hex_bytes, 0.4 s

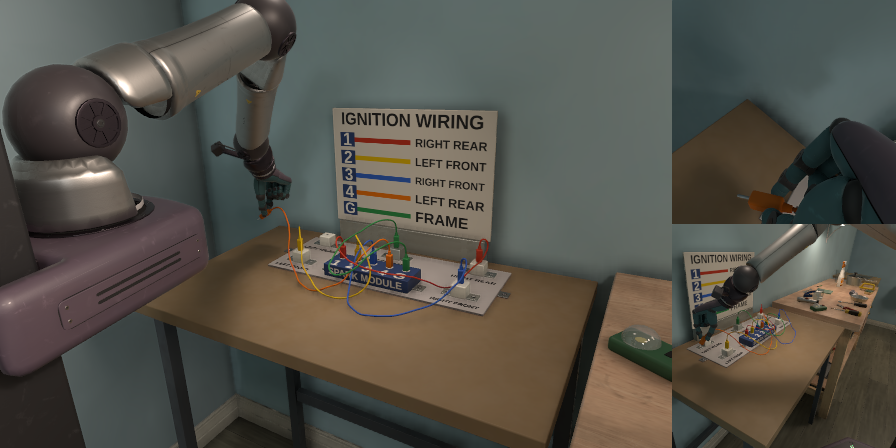R -194 375 1215, -12 99 11, 33 -7 94, 3, tips 15 32 124, 16 56 126, 7 45 64, -10 42 57, -21 41 52. Base. Camera 503, -2 33 94, 100 5 0

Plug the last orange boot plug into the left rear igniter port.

65198C6267D14D2685FFF800800800800800800800800800800800800800800800800800800
